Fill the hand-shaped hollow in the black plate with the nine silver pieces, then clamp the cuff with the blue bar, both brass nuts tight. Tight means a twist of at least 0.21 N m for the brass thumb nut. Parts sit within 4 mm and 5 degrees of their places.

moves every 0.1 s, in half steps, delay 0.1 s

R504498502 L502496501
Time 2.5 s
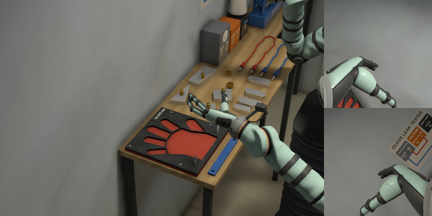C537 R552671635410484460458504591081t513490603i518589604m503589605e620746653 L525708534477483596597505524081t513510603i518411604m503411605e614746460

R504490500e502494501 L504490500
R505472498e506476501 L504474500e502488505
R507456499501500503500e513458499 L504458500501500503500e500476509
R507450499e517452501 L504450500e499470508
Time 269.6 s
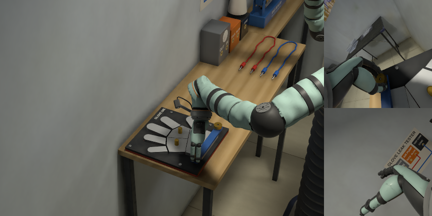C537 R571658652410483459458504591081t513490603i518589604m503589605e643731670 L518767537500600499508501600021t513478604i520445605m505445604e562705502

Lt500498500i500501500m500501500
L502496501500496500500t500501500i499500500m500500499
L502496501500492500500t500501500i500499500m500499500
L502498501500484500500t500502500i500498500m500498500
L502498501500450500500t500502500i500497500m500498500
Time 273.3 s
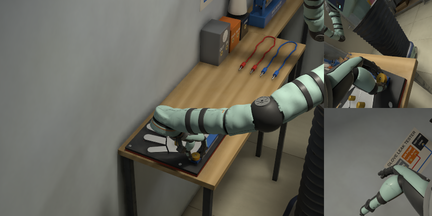C537 R570658652410484460458505591081t513490603i518589604m503589605e643731670 L518767537501600502411501455020t512477604i520445605m505445605e559700504

L503498499497616503500t502484496i499507498
L503496499497616503500t501485496
L501496498497614501500
L501498498497614501500e504502491
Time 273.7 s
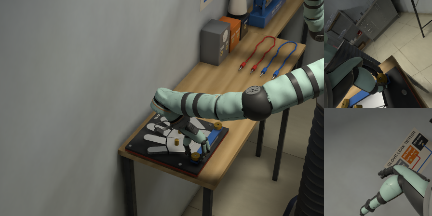C537 R571658652410483459458505591081t513490603i518589604m503589605e643732670 L518767537501600501409500541021t513478605i520444605m505445605e556700513

L501496498497610501500t501484495i499508498
L501496498499586502500t501483495m500509497
L500496500500558500500
L500496500500546500500t501482494i498509497m500509496
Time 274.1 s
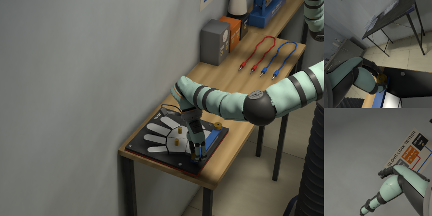C537 R571658652410483459458505591081t513490603i518589604m503589605e643732670 L518767537501600500464501593020t513478605i521444605m505445605e558702509

L501498498499544502500
L500496500501544503500
L500496500502542501500t500481494
L500496500500526500500t500479493i499510497m500510496
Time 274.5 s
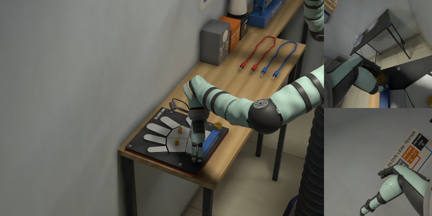C537 R571658652410483459458504591081t513490603i518589604m503589605e643732670 L518767537500600499498501600020t514478604i520444605m505446605e561705504

Lt499478493i499511497
hold
hold
L497496501501500503500t500489497i499506498m500505498
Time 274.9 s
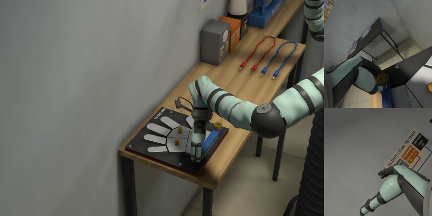C537 R571658652410483459458504591081t513490603i518589604m503589605e643731670 L518767537501600499511501599020t513477604i520444605m505446605e562706502

Lt501500500i499500500m500500501
L498496499502498501500t501501500i500499500m500499500
L498496499502496501500t501501500i500498500m500499500
L500498500502492501500t501501500i500498500m500498499
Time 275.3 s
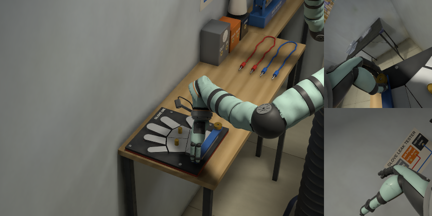C537 R570658652410483459458505591081t513490603i518589604m503589605e643731670 L518767537500600499511501599024t513480605i520443605m505444606e562706502

L502498501500482500500t501502500i500497500m500498499
L504498502500444500500t500505500i500495500m500493500
L504496502500408500500
L502496501500392500500t499503500
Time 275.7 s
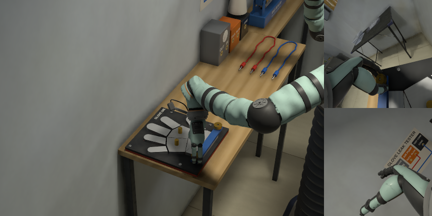C537 R571658652410483459458504591081t513490603i518589604m503589605e643732670 L518767537500600500481501598032t514483605i520439605m505439605e560704505

L502494501500388500500m500499500
L502494501500388500500
L503494499499388502500
L504494500499388502500
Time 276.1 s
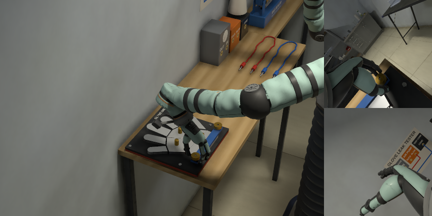C537 R570658652410484459458505591081t513490603i518589604m503589605e643732670 L518767537501600500413501550035t513485605i520437605m505437605e556699514

L504496500502388501500
L503496499502390501500
L503496499502398501500t500496500i500503500m500503500
L503496499502438501500t500494500i500505500m500505500
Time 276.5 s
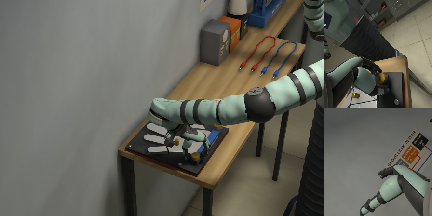C537 R570658652410483459458504591081t513490603i518589604m503589605e643732670 L518767537500600500405500468035t513485605i520437605m505437605e557698509

Li500505500m500505500
L504498502500502500500t500495500i500505500m500505500
L504498502500508500500t500495500i500505500m500505500
L504496502500512500500t500499500i500501500m500501500
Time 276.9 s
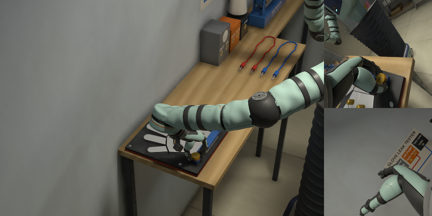C537 R571658652410483459458505591081t513490603i518589604m503589605e643732670 L518767537501600500412500453024t513479605i520442606m505442605e559698504

L503496499500514500500t501486496i499507498m500506498
L503496499500512500500t502473489i498513495m500512494
L504496500500512500500t503466483i498518493m500516492
L504496500500530500500t504466483m499516492
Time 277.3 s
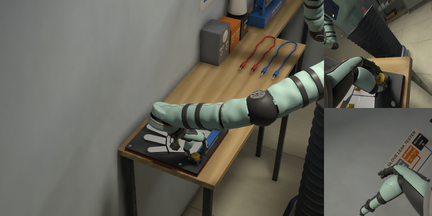C537 R570658652410484459458505591081t513490603i518589604m503589605e643732670 L518767537501600500408501462020t513477604i520443605m505444605e558698506

L504496500500550500500t504465483i497519493m499517492
L504494500499558502500
L504496500499560502500i496519493
L504496500500562500500
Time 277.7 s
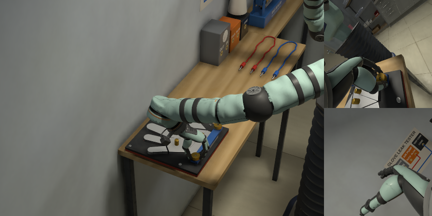C537 R570658652410483459458505591081t513490603i518589604m503589605e643732670 L518767537500600500400500497018t517476604i520444605m504446604e556699511

L503496497500562500500
L503496497500560500500t497466483m500514494
L503496497500562500500
L502496496499562502500t494466483
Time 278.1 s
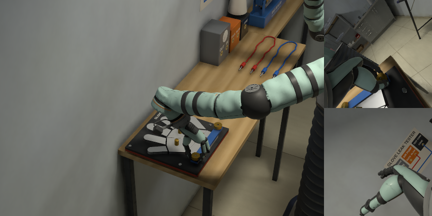C537 R571658652410483459458505591081t513490603i518589604m503589605e643732670 L518767537501600500409501541017t520475604i520444605m503447604e556700514

L502496496499562502500
L502496496500560500500
L502496496498560499500t492467483
L502496496500562500500
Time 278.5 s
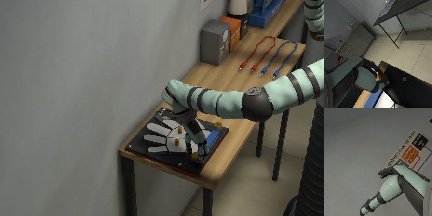C537 R571658652410483459458505591081t513490603i518589604m503589605e643732670 L518767537501600500436501577016t521474604i520443605m503448604e556701512

L502496496500558500500t490467483
L504496502500536500500t489468483m502515493
hold
Lt489469483i498511495m501517491
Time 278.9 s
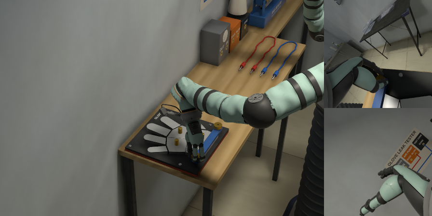C537 R570658651410484459458504591081t513490603i518589604m503589605e643732670 L517767536501600499465501594012t520473603i519450604m504445605e558703509

hold
Lt493475489i499508498m499514494
L511494505502502501500t496492497i500503499m499505498
Lt500501500i500501500m499500500
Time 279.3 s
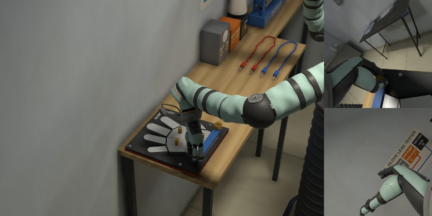C537 R570658652410484459458505591081t513490603i518589604m503589605e643732670 L517767536500600499465501594013t520473603i520449604m505445605e558703509

Li500500499m500499500
L509494504t498501500i499499500m500499500
L506482505t498501500i499499500m500498500
L506470505500492500500t496506500i499495500m500495500
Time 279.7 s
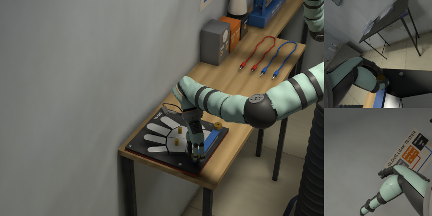C537 R570658652410484459458504591081t513490603i518589604m503589605e643732670 L517767536500600499466501594019t522476604i520446604m505443605e558703508

L510466511500464500500t493509500i500491500m500493500
L516470523502434501500t493508501m500496500
L535482560502422501500i500495501
L555492597500418500500
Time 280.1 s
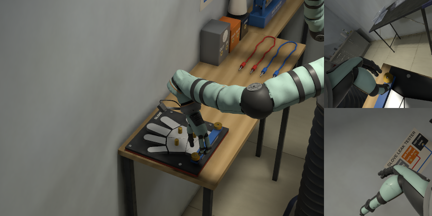C537 R571658652410483459458504591081t513490603i518589604m503589605e643732670 L520761541500600500437500578034t515484604i520437605m505437606e556696510

L568496621501418498500t499500500
L574496628501418498500
L565498608501418498500
L549500577503418499500
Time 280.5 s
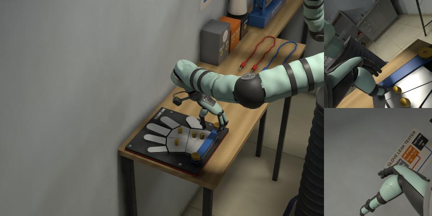C537 R570658652410483459458505591081t513490603i518589604m503589605e643732670 L534761566500600499404500528035t513485604i520437605m505437606e553695520

L526512540503418499500
L508524512503420499500
L502524501503438499500
L503518499502458501500t499497500i500503500m500503500
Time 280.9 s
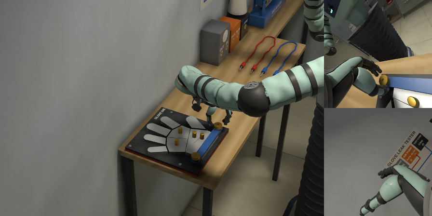C537 R571658652410483459458504591081t513490603i518589604m503589605e643732670 L538765573501600499405500470035t513485604i520437605m505437606e555698515

L502510501502480501500t499495500i500505500m500506500
Li500505500
L502498501502502501500t500496500i500505500m500506500
L503496499500506500500t500496500i500505500m500505500
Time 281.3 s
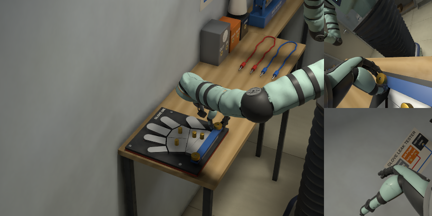C537 R570658652410483459458505591081t513490603i518589604m503589605e643732670 L538767573501600500409501458026t513480604i520442606m505442606e557700511

L503496499500512500500t500496500i500501500m500501500
L502496501500522500500t501494499i500504499m500504498
L503498499500554500500t502480493i499511496m500510495
L503498499500586500500t503470487i498517494m499516493
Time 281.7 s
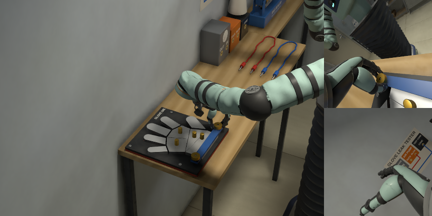C537 R571658652410483459458504591081t513490603i518589604m503589605e643732670 L538767573501600500404501473022t513478605i520443606m505444605e556700514

L502496501499602502500e487492573
L504496502499604502500
L504496500499604502500t501473489
L503496499499604502500t499474490m501513495
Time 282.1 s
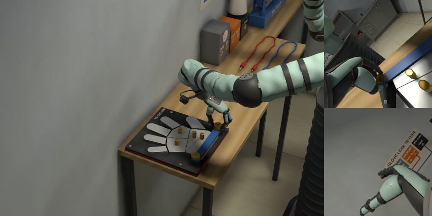C537 R570658652410483459458505591081t513490603i518589604m503589605e643731670 L538767574501600500411501546018t516476604i520444605m503446605e554700527

L503496499499604502500t498476491i498514496m502511495
L503496499500604500500t497480493i499511497m502509496e499496513
L503496499498602499500t496487496i499508498m501506498
L500496500499598502500t496487496i499507498e500500491
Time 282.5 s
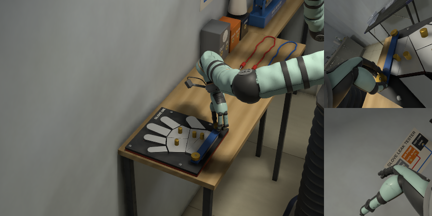C537 R571658652410483459458505591081t513490603i518589604m503589605e643731670 L539767573501600500471500596020t514477604i520445605m505445605e553699532

L502496501499578502500t497487496
L503496499500556500500
L503496499500546500500t500484495i498509497m500509496
L503496499500546500500t500482494m500510496
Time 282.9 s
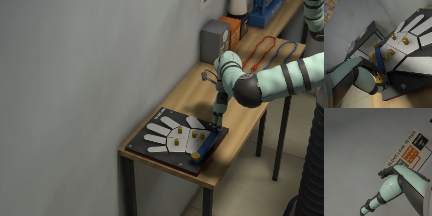C537 R570658652410483459458505591081t513490603i518589604m503589605e643732670 L538767573500600499525501597020t512478604i520445605m505445606e554701528

L503496499500546500500t500481494i499509497
L503496499500542500500t500480493i499510497m501510496
L502496501500526500500t500479493i499511497m501511496
hold
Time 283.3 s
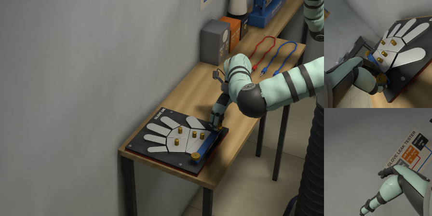C537 R571658652410483459458504591081t513490603i518589604m503589605e643732670 L539767573500600499555501584020t513478604i521445605m505445605e556705523

Lt499479493i498510497m500510496
L502496501
Lt499481494i498509497m499509496
Lt500482494i498508497
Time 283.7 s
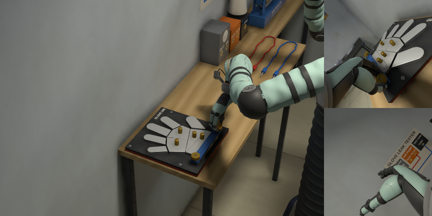C537 R570658652410483459458505591081t513490603i518589604m503589605e643731670 L538767573500600499556501583020t512478604i521445605m506445605e556706522

Li498508498
Lt500487496i499506498m500507497
Lt500495499i500502499m500502499
L503496499502502501500t500501500i501500500m501500500
L503496499502500501500t500501500i500499500m500499500
L502496501500496500500t500502500i500498500m500498500
L502496501500492500500t500502500i500498500m500498500
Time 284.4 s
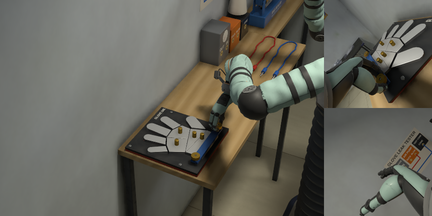C537 R571658652410483459458505591081t513490603i518589604m503589605e643732670 L538767573500600500556500583023t513480604i521444605m505444606e556706521

L502496501500484500500t500505500i500495500m500494500
L503498499500452500500i499494500m500494500
L503498499500416500500t500503500
L502496501500400500500
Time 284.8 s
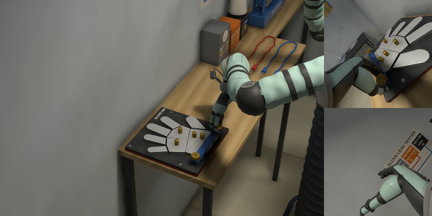C537 R571658652410483459458505591081t513490603i518589604m503589605e643732670 L538767573500600500539500592032t513484604i521439605m505439606e555703525

L502496501498398499500
L503496499500398500500
L501494498500398500500
L501496498501398498500
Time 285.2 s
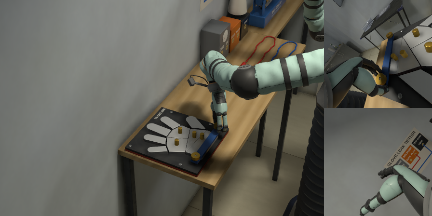C537 R570658652410483460458505591081t513490603i518589604m503589605e643732670 L539767574500600499464501593035t512485604i520437605m505437605e552696533

L503496499500398500500
L503496499500398500500
L501496498502406501500t500497500i500502500m500503500
L501498498502442501500t500495500i500508500m500505500
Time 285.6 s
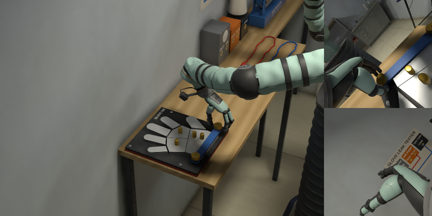C537 R571658652410483459458505591081t513490603i518589604m503589605e643732670 L539767574501600499408501540035t512485604i520437605m505437605e552695529

Lt500495500i500510500m500505500
L503498499500502500500t500495500i500504500m500505500
L503496499500508500500t500496500i500499500m500505500
L502496501502514501500t500501500i500501500m500502500
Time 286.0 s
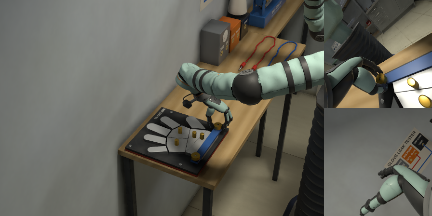C537 R571658652410483459458504591081t513490603i518589604m503589605e643732670 L538767573501600499401501516024t513480604i520443605m505442606e552695525

L502496501502516501500t501487496i499508498m500506497
L503496499500512500500t502474490i498515495m500512494
L503498499500512500500m500512494
L503496499500530500500t502474490i498514496m500512495
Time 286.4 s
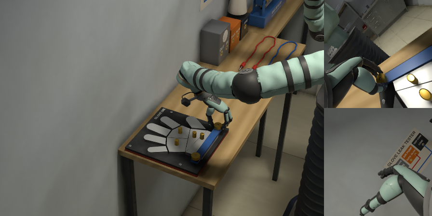C537 R571658652410483459458505591081t513490603i518589604m503589605e643732670 L538767573500600500403500525020t513477604i520444605m505444605e552695526

L503496499500550500500t502471488i498516495m500514494
L503496499500558500500t503468485i497518494m500515493
L503496499499560502500t503467484i497519493m499516493
L503496499499562502500
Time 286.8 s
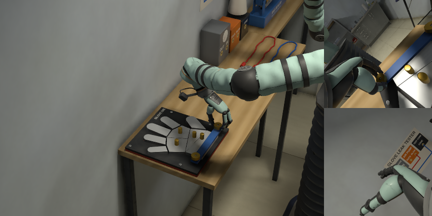C537 R571658652410483459458505591081t513490603i518589604m503589605e643732670 L538767574501600500416501554019t514477604i521445605m505445604e552696530

L503496499500560500500
L501496498500560500500
L501496498500560500500t499467484m502513494
L501496498500560500500
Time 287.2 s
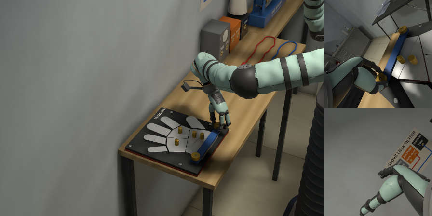C537 R571658652410483459458505591081t513490603i518589604m503589605e643732670 L539767574500600500449500586018t517476604i520444605m503447604e552696533

L503496499500560500500
L503496499499560502500t495468484m500515493
L503496499499560502500
L503496499500560500500
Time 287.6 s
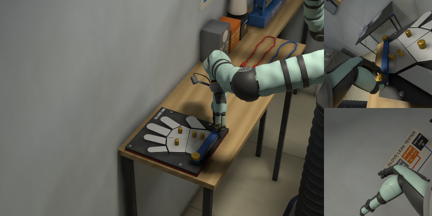C537 R571658652410483459458505591081t513490603i518589604m503589605e643732670 L538767573500600500492500600017t519476604i520446605m504446605e553698531

L504496500500556500500
L504496500500536500500t493468484i497517493
hold
hold
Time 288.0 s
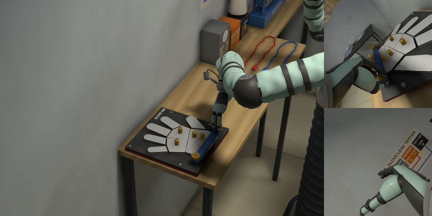C537 R570658652410483459458505591081t513490603i518589604m503589605e643732670 L538767573500600499529501596017t520475603i520446605m503446604e554701527

Lt491468484
Lt496475490i498513495m501512495
L504496500500502500500t496491498i499505499m501504499
Lt500501500i500499500m500499500
Lt499501500i500499500
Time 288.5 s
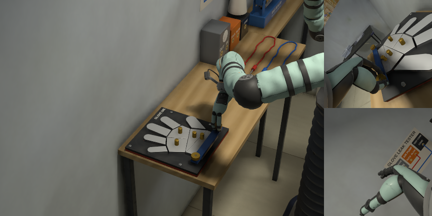C537 R570658652410483459458505591081t513490603i518589604m503589605e643732670 L538767573500600499530501595018t520476604i520445605m503446605e554701527

L503494499502502501500t499501500i500499500m500498500
L503478499t499502500i500499500m500498500
L503458499500496500500t498506500i500495500m500494500
L511434494500482500500t495508500i500492500m501492500
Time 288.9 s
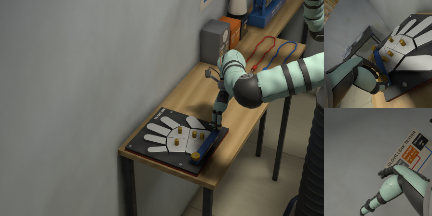C537 R570658652410483459458505591081t513490603i518589604m503589605e643732670 L539764573500600500531500595024t520479604i520442606m502443605e554700527

L520418489500470500500t495503500i500497499m502497500
L531414485498456499500t495506500i500495499m502494500
L537418482498446499500t497510500i500491500m502490500
L534426483499446497500t498513500i500487500m501487500
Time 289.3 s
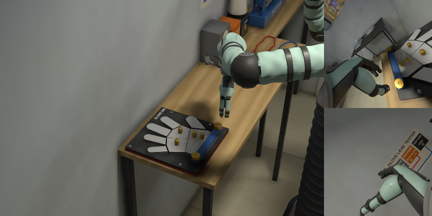C537 R571658652410483459458505591081t513490603i518589604m503589605e643732670 L543747571499600500505500600038t514486604i520436605m504436605e550683526

L529436485499452497500
L523452488499464497500
L517466492499474497500
L509482495498486499500
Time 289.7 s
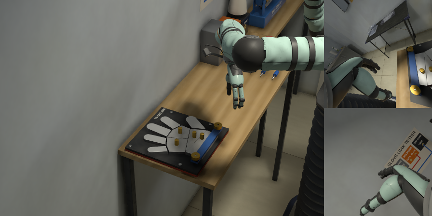C537 R571658652410483459458504591081t513490603i518589604m503589605e643732670 L549736568500600500474500597060t513497604i520425605m505425605e550669524

hold
L503496499
hold
hold
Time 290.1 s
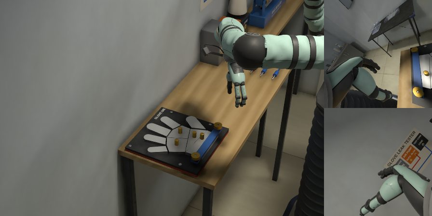C537 R570658652410483459458505591081t513490603i518589604m503589605e643732670 L549734567500600499470501596060t513497604i520424605m505424605e551667524

hold
hold
hold
hold
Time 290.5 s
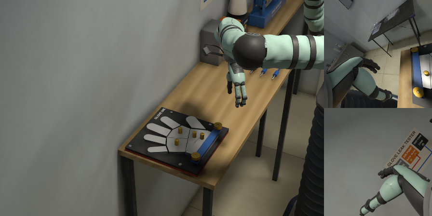C537 R571658652410483459458505591081t513490603i518589604m503589605e643732670 L549734567500600499470501596060t513497604i520424605m505424605e551667523

hold
hold
hold
hold
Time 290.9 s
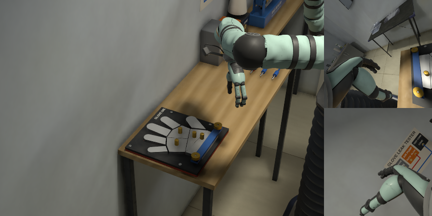C537 R571658652410483459458505591081t513490603i518589604m503589605e643732670 L549734567500600499470501596060t513497604i520424605m505424605e551667524

done
